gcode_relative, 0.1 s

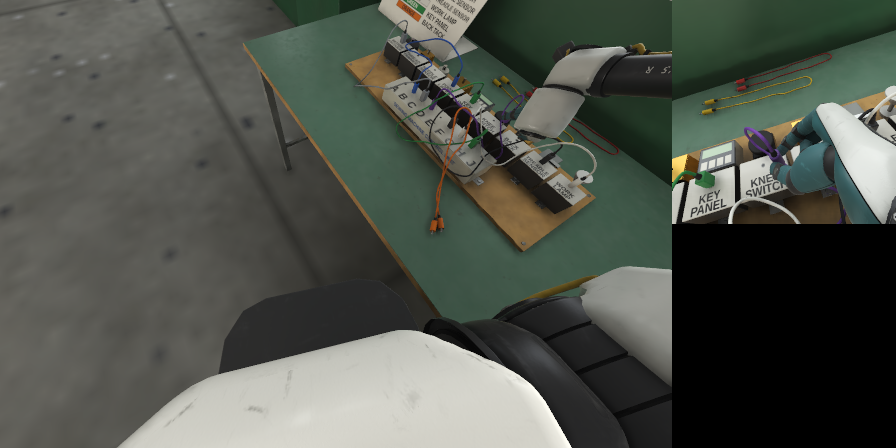R 513 -586 109, 72 -7 -69, -19 -98 -10, 2, tips 15 35 124, 16 59 126, 6 45 63, -10 43 56, -22 42 51. Base. Head -12 57. Camera 133 -20 524, 38 -11 -92, -21 -98 3

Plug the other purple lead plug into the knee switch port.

G91 G1 X3.7 Y-1.8 Z-0.9 A0.0 B0.0 C0.0 S0.0
